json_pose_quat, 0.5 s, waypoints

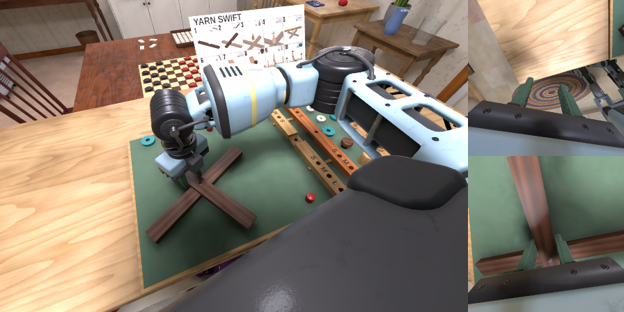R 483 -78 834, 1 0 -100, 38 -93 0, 35. L 415 354 1025, 0 0 -100, -63 -77 0, 50. Base. Head -30 51. Camera 193 -38 1264, 54 -32 -78, -51 -86 0
{"right": {"position": [0.483, -0.078, 0.834], "rotation": [0.001, 0.981, 0.193, 0.006], "gripper": 0.035}, "left": {"position": [0.415, 0.354, 1.025], "rotation": [0.000, -0.942, 0.336, 0.000], "gripper": 0.050}, "base": [0.000, 0.000, 0.000], "head": [-0.530, 0.896]}

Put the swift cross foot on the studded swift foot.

{"right": {"position": [0.483, -0.078, 0.827], "gripper": 0.000}, "left": {"position": [0.415, 0.354, 1.026]}}
